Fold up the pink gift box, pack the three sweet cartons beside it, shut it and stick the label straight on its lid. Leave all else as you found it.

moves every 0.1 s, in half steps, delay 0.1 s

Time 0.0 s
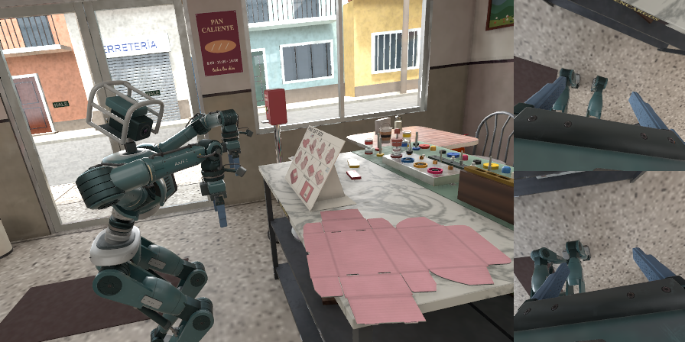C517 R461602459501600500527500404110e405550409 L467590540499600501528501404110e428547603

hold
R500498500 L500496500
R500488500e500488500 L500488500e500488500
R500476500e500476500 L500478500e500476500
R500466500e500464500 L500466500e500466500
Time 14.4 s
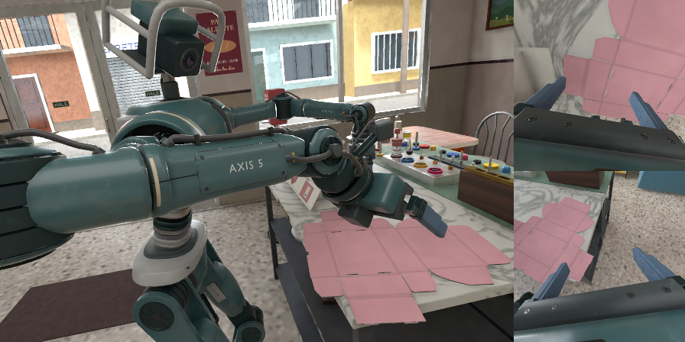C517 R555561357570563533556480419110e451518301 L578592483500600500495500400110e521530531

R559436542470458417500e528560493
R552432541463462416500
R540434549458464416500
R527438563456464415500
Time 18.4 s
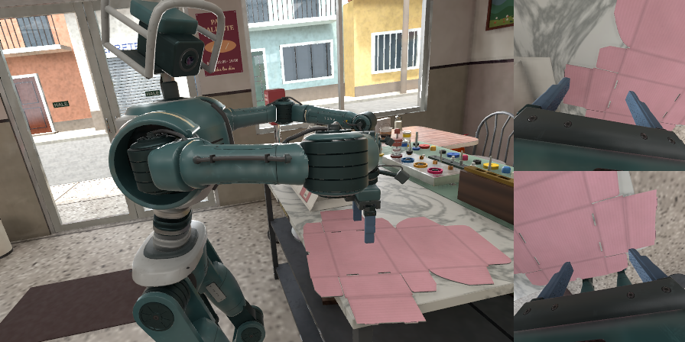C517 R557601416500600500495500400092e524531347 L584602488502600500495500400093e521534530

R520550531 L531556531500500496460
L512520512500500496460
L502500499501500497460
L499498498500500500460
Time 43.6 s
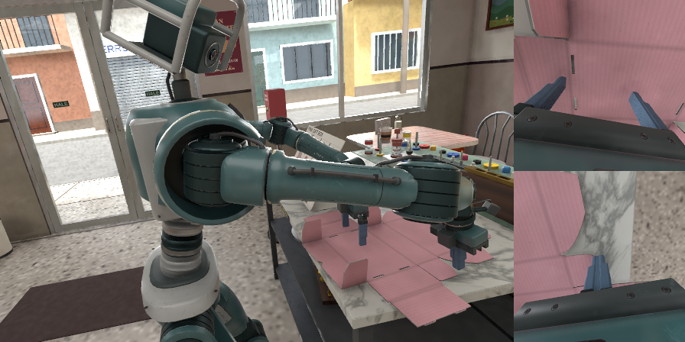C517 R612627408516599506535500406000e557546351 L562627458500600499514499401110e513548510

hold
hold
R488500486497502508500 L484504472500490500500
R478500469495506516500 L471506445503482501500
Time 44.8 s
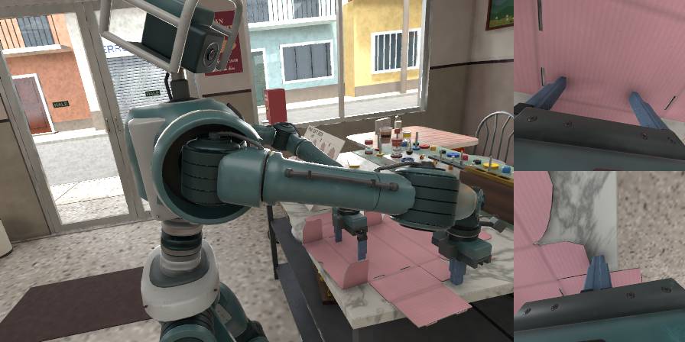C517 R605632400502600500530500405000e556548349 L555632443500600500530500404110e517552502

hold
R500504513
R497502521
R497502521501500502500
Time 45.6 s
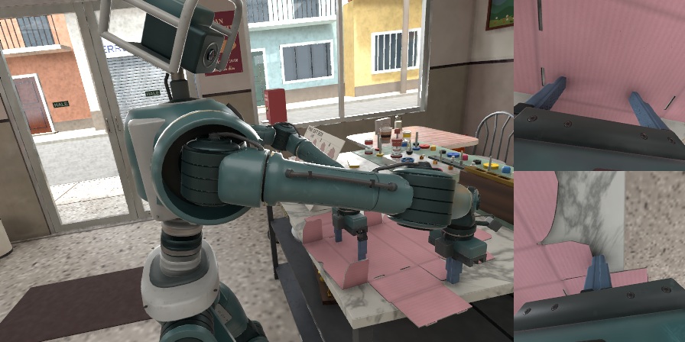C517 R605632402502600500530499405000e556549351 L555632443500600500530500404110e517552502

R498472510
R496468515
R495464521
R493464526
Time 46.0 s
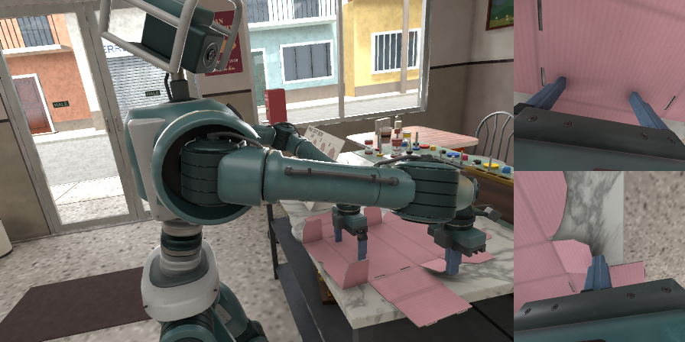C517 R605626403502600500530499404000e557546350 L555632443500600500530500405110e517552502

R490466534
R485476547
R481486561
R476504570
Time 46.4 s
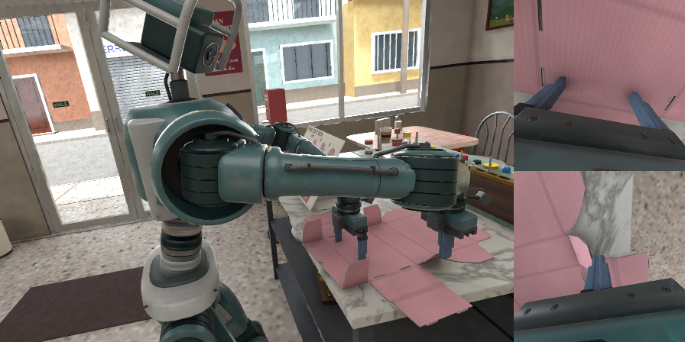C517 R602619410503600500530499404000e557542352 L555632444500600500530500405110e517552503

R482512567
R484524563
R487534555
R492546542
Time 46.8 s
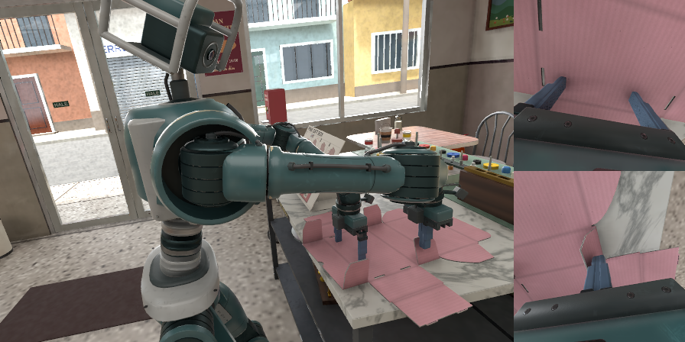C517 R598622424502600500530500405000e557544362 L555632444500600500530500405110e517552503

R494554528
R498552514
R503544505
R504526500
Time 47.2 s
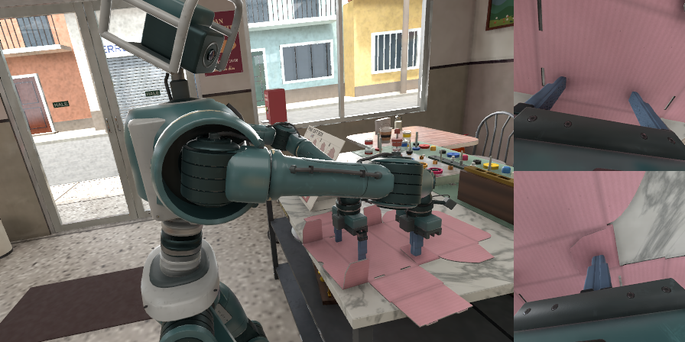C517 R596631429502600501530500405000e555550370 L555632444500600500530500405110e517552502

R502516495 L496528502501502502500
R498486474499500503500
R492456448497500504500
R473450427499500503500
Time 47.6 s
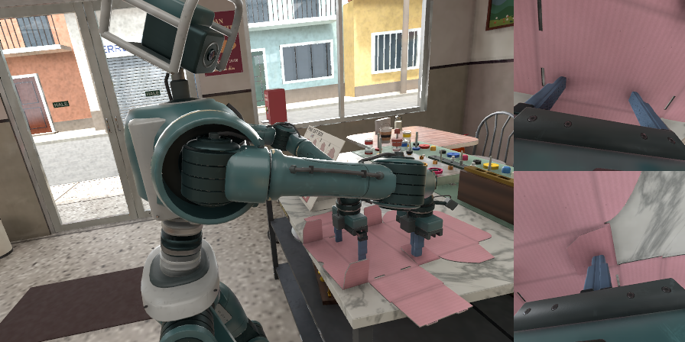C517 R596629426501600500530500405000e555549369 L555632443500600500530500405110e517552502

R448468421
R428488426e496470397
R417496436499500503500
R408500445
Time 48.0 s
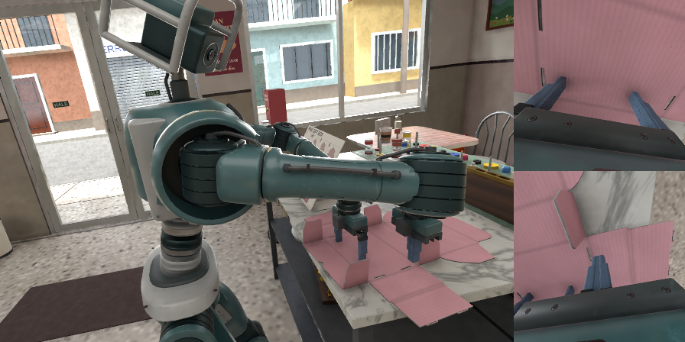C517 R584622411501600501530500405000e557542347 L555632443500600500530500405110e517552502

R402502450
R400502456
R401504462
R398506466
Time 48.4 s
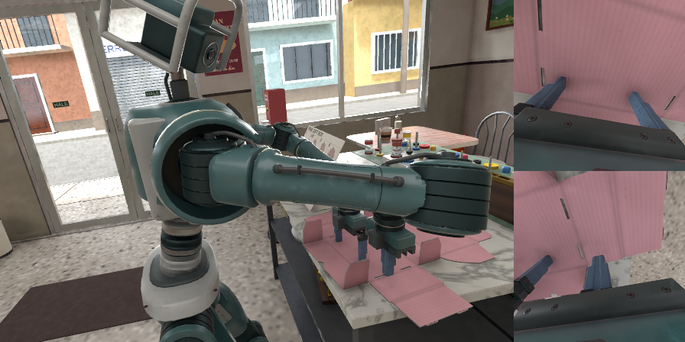C517 R563622400501600501530500405000e553540332 L555632443500600500530500405110e517552502

R397506468
R398508474497500504500e490506480
R404512487e498510496
R430522512498494501500
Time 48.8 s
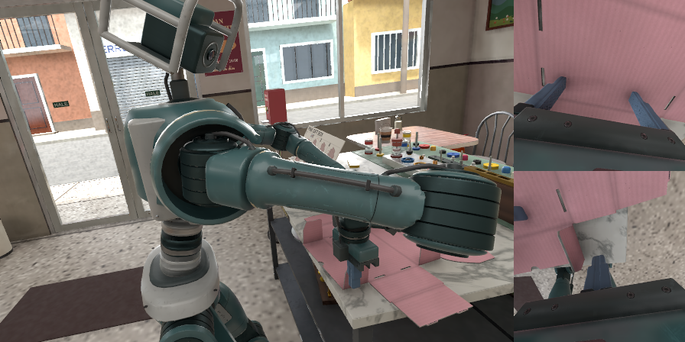C517 R542623394500600500530500405000e550541324 L555632443500600500530500405110e517552502

R460528533500490500500
R486520529
R497508513499496503500
R504502503
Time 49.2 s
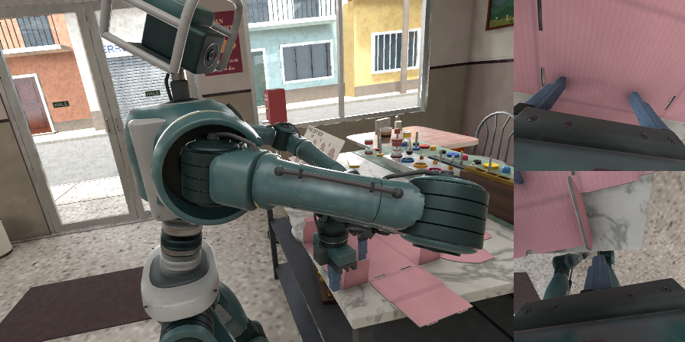C517 R534627399501600500534500406000e552545330 L555632443500600500530500405110e517552502

hold
R507500501
R518496505
R531490509
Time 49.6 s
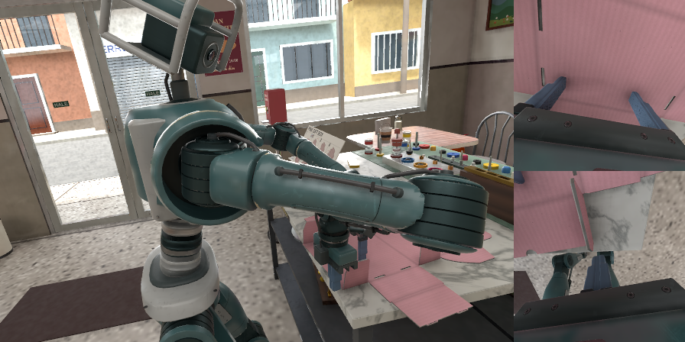C517 R534627399500600500535500406000e552545331 L555632443500600500530500405110e517552502

R534478510
R529470508
R524468508
R527468509502500499500
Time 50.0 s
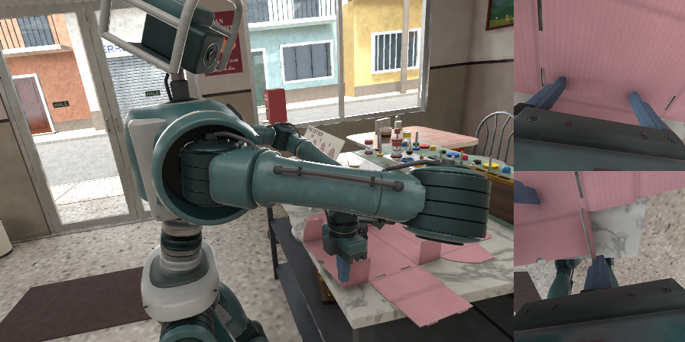C517 R540622401500600500535500406000e553542331 L555632443500600500530500405110e517552502

R532468511
R532472511
R524484508 L493528504501502502500
hold
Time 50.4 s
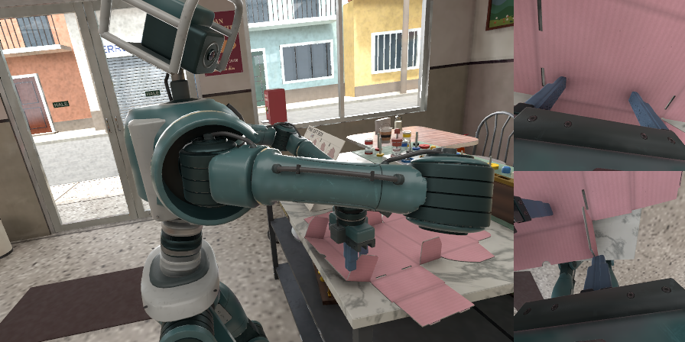C517 R545616403499600500535500406000e553538331 L555632443501600500531500405110e517552502

hold
hold
R525492510501498497500
R546484517501496497500
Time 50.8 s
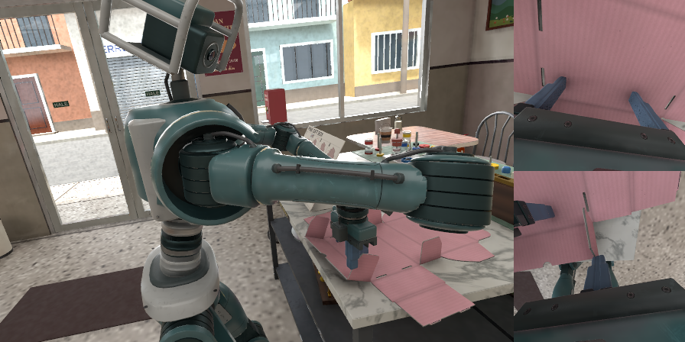C517 R546616403499600500535500406000e553538331 L555632443501600501531500405110e517552502

R560486522
R562494521
R562504521e507494519
R561512519500500500500
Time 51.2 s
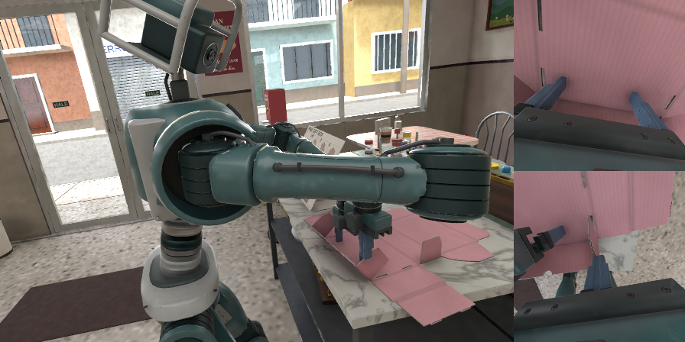C517 R556612407500600500537500407000e554536333 L556632443501600501532500405110e517552502

R558518518
R554514518
R537484515500506500500
R521456512501512497500
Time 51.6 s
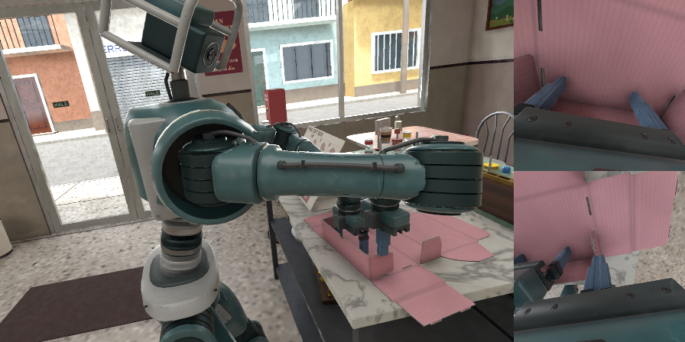C517 R567614410499600500537500407000e556536339 L556632443501600501531500405110e517552502

R544460512505522491500
R579482515507526483500
R605500517508520480500
R614508519509512478500
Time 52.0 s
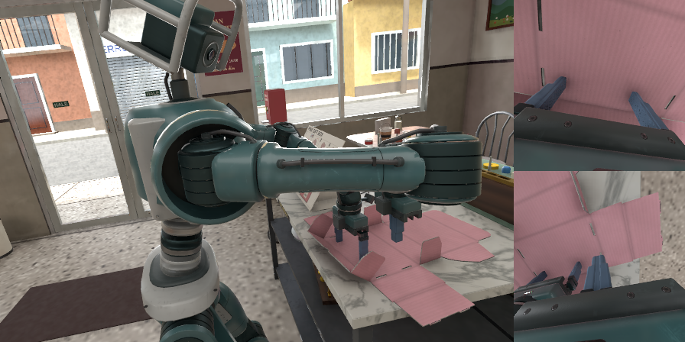C517 R579607413508600503522501402000e556534340 L555632443501600501531500405110e517552502

R616512518508506476500
R616516518508502476500
R612524523506500477500
R605536528506500477500
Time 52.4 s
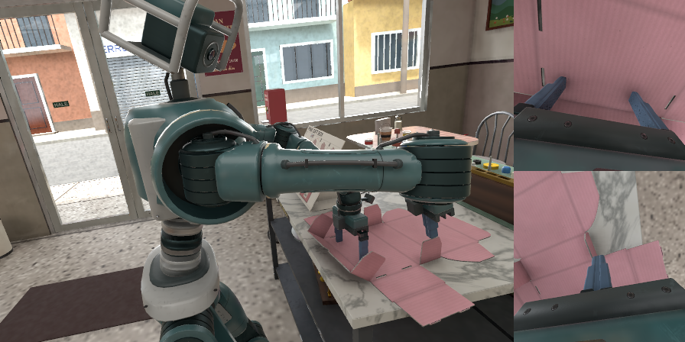C517 R602609417524597508518504402000e557536346 L555632443501600501531500405110e517552502

R586554534506500481500
R562568536505498487500
R528570531
R501562524500500496500
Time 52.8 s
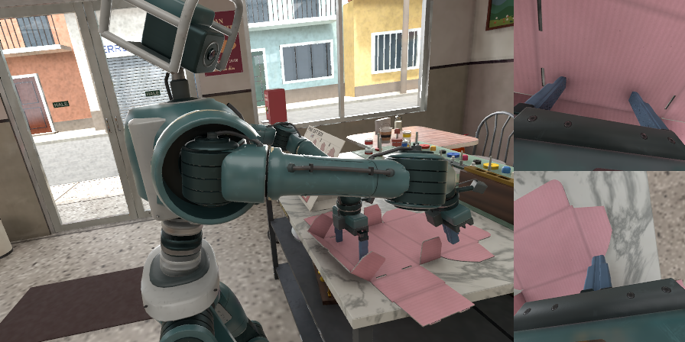C517 R618621424534593512519505402000e557544358 L555632443501600501531500405110e517552502

R493538512
R496516504
hold
hold
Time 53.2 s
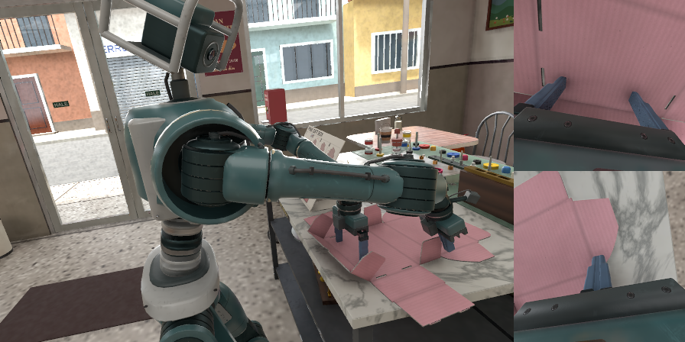C517 R617627426536593512519505402000e556549362 L555632443501600501531500405110e517552502

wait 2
R486494498501500502500
R472484494499500503500
R469474491498500505500e506470472
R470472493
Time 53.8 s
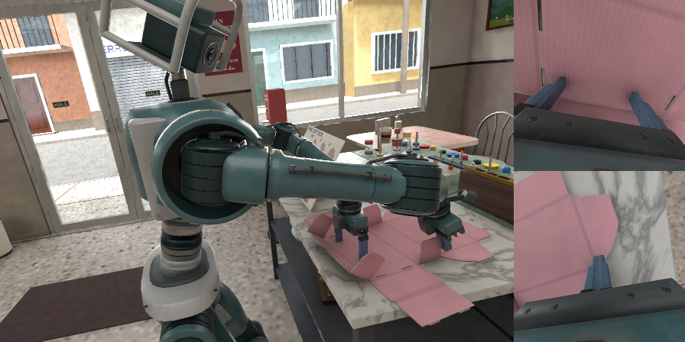C517 R614625426535593512519505402000e557547359 L555632443500600500530500405110e517551502

R470470493499500507500
R469470491497500508500
R466472490497500508500
R465478493497498508500
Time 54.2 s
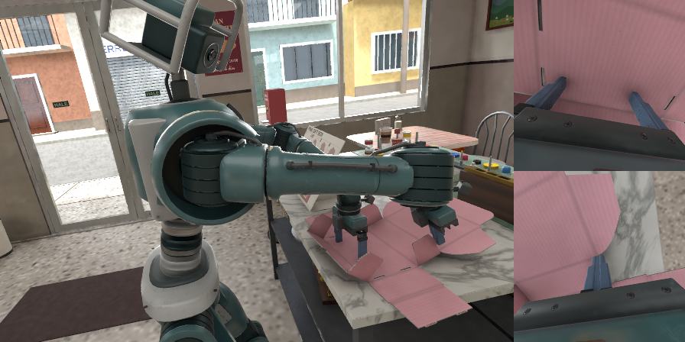C517 R608618423532594511519505402000e558541354 L555632443500600500529500404110e517552502

R478488495
R490498498
R497504499499500503500
R500504500
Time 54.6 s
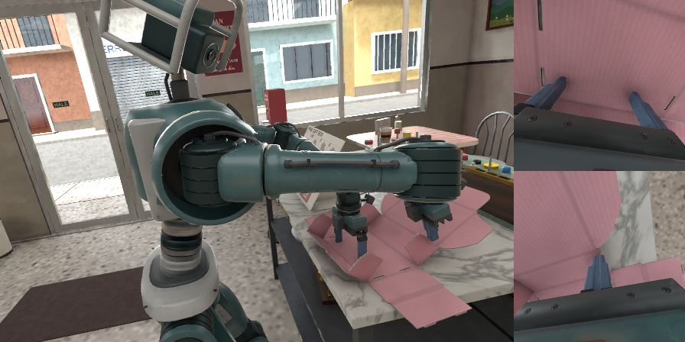C517 R603614422530595510519504402000e558539351 L555632443500600500529500404110e517552502

R497504499
R480498492498504505500
R463494485497506508500
R453496481497504508500
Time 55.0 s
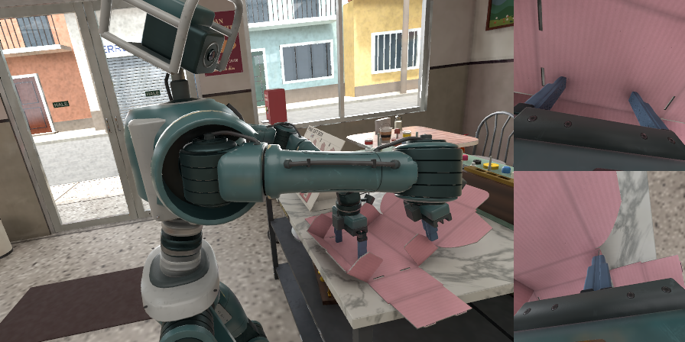C517 R602614422529595510518504402000e558538350 L555632443500600500528500404110e517552502

R450502480497502508500
R448508481495502509500
R449514483495500509500
R451518486497500508500
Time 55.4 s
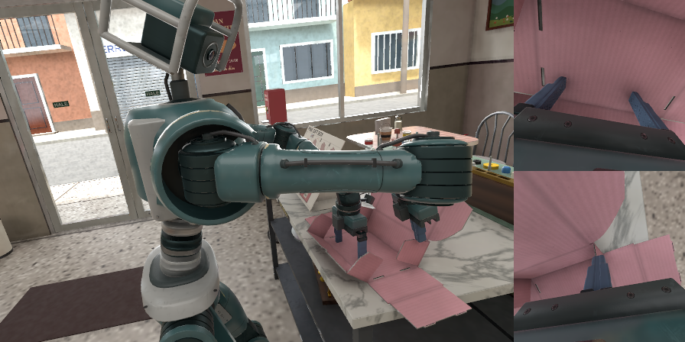C517 R592612418525596508515504401000e557536345 L555632443500600500528500404110e517552502

R456520488497500508500
R466524490
R477526494498500505500
R489520496
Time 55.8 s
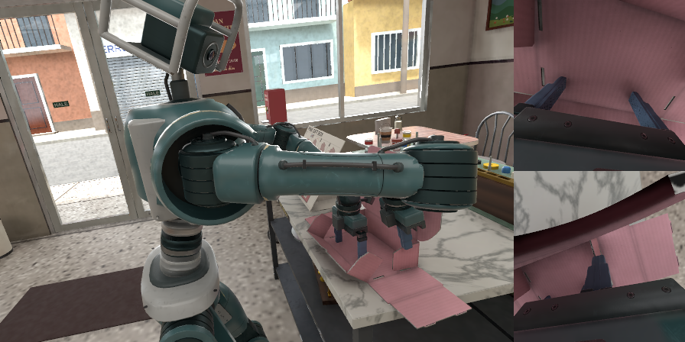C517 R583615415522597506515503401000e556537341 L555632443500600500528500404110e517552502

R489520496
R492520497
hold
L503522510503490501475
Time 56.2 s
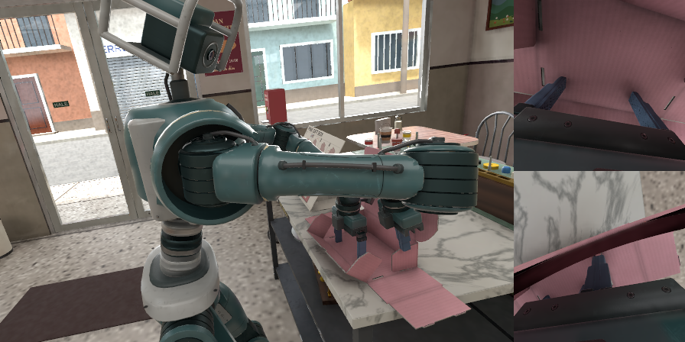C517 R582615415522597507515504401000e556538341 L554632443500600500528500404110e517552502

L507492519501468502500
L512458530500440500500
L517424530499430498500
L515412526500430500500
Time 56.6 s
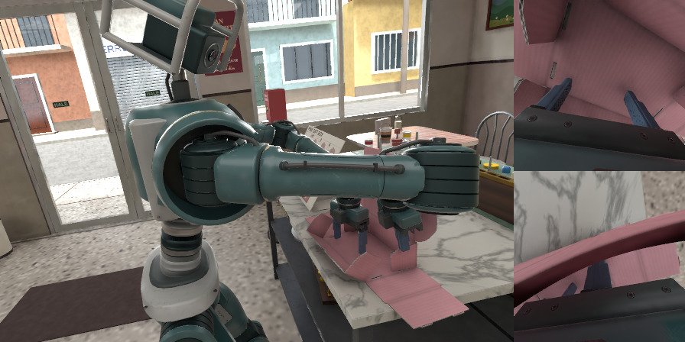C517 R582615415521598507515504401000e556538341 L556626447500600500552500415087e516550505

L513416527500430500500
L509422527500432500500
L492436529500432500500
L474456528500432500500
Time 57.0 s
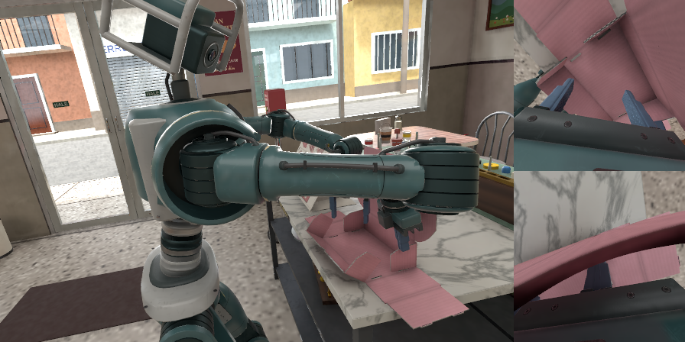C517 R582615415521598507515504401000e556538341 L558608452500600500587500450085e514542511

L451476531500432500500
L435492532500432500500
L427504534499432503500
L430512530499434503500
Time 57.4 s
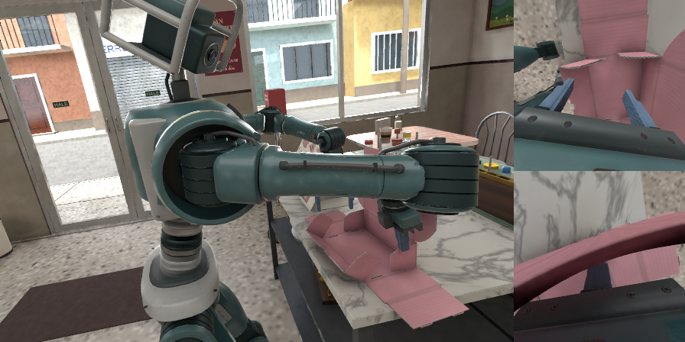C517 R582615415521598507515504401000e556538341 L546604459501600500600499498085e507539520

L452528521500452500500e468508529
L475544512500474500500
L492550506501490502500
L502546504
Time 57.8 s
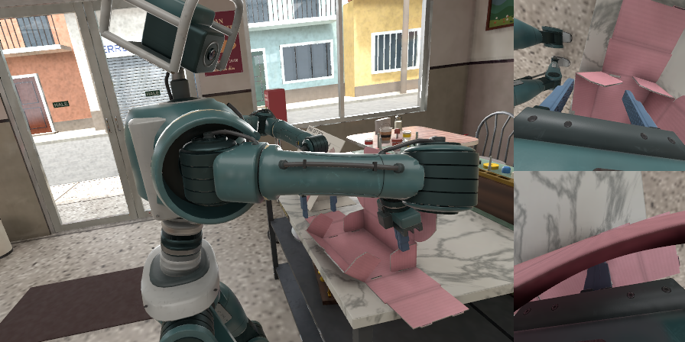C517 R582615415521598507515504401000e556537341 L537610463500600500596500527085e500542527

L504530500
hold
hold
hold
L508500507500500500487
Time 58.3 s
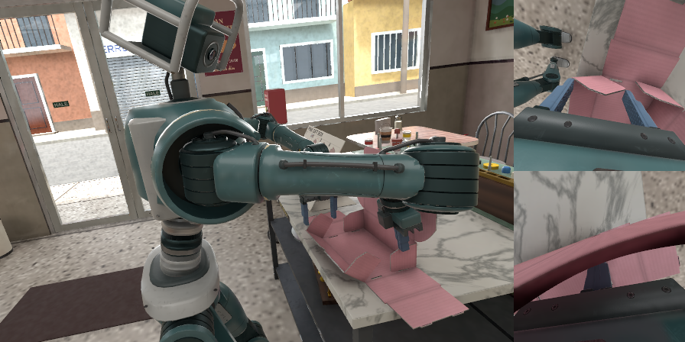C517 R582615415521598507515504401000e556537341 L537615463500600500596500528085e500545526

L515498513500502500500
L528494515
L538492513
L544494512
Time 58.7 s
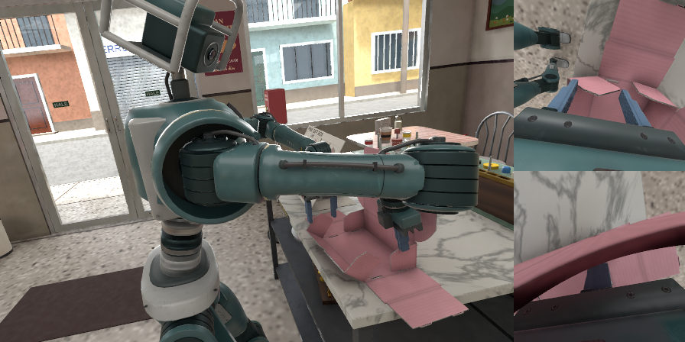C517 R581615415521598507515504401000e556537341 L540614465500600500596500527072e500544526

L544498512
L544500512
L544504512
L543508510
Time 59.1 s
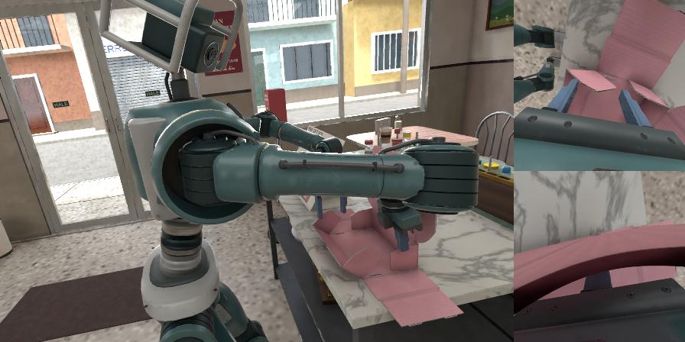C517 R581615415520598507515504401000e556537341 L549613468500600500596500527072e502543524

L540514509
L528522506
L515528504
L505520502
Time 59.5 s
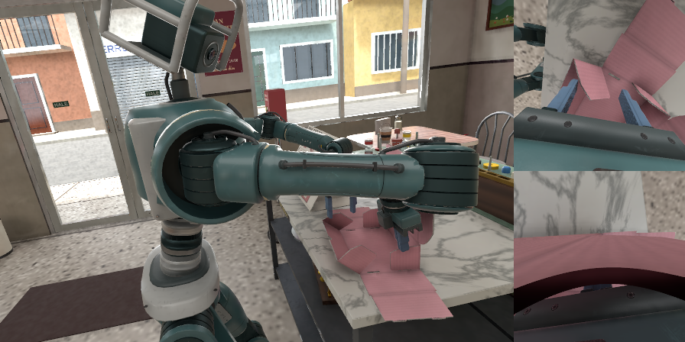C517 R581615415521598507515504401000e556537341 L556615469500600500596500527072e505545521

hold
hold
L507496501500500500523
L516488501
